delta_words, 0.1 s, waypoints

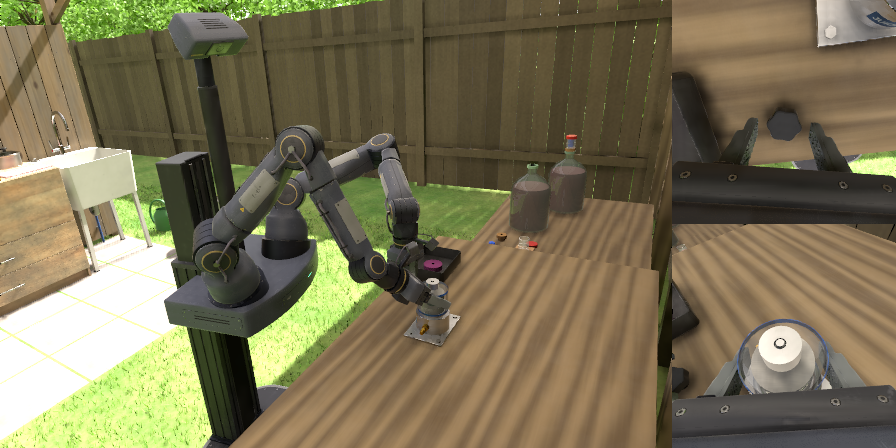R 200 621 1001, 76 58 29, 35 0 -94, 75. L 148 670 1164, 0 100 0, -72 0 -70, 56. Base. Camera 1560, -3 37 93, 100 8 0

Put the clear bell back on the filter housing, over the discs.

R down 6 tipaway 0 open 25 L right 1 down 16 tipaway 0 B500500500
